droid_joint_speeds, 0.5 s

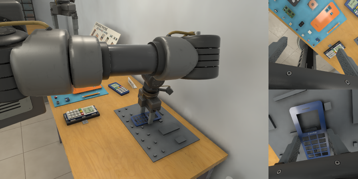R joints 89 26 -111 98 -64 -4 -6, 524 -176 876, 4 9 -99, -23 -97 -10, 60. L joints 143 40 -117 134 -69 35 -157, 381 264 1172, 0 0 -100, 39 -92 0, 110. Torso joints 772. Base. Camera 48 -606 1384, 58 64 -51, 76 -65 5

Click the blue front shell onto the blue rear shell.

[0.10, -0.13, 0.11, 0.35, -0.19, -0.01, 0.46, 0.53, 0.00, 0.00, 0.00, 0.00, 0.00, 0.00, 0.00, 0.00, 0.000, 0.000, 0.000, 0.000]
